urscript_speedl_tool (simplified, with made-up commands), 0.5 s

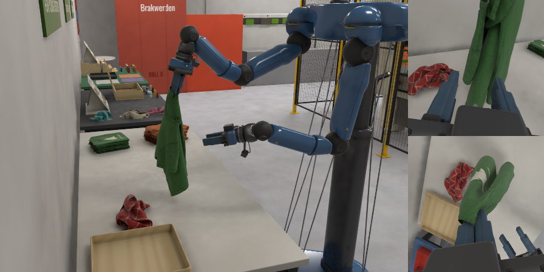R -116 305 1522, -27 96 -8, 65 24 72, 6. L 14 491 1451, -94 24 25, 26 0 97, 47. Base. Camera 800, 0 31 95, 100 0 0

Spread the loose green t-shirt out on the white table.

right: speedl(in_tool([0.000, 0.000, 0.000, 0.00, 0.00, 0.00]), a=5)
right: rq_move(255)
left: speedl(in_tool([0.000, 0.000, 0.000, 0.00, 0.00, 0.00]), a=5)
left: rq_move(128)
set_base([0.000, 0.000, 0.000])
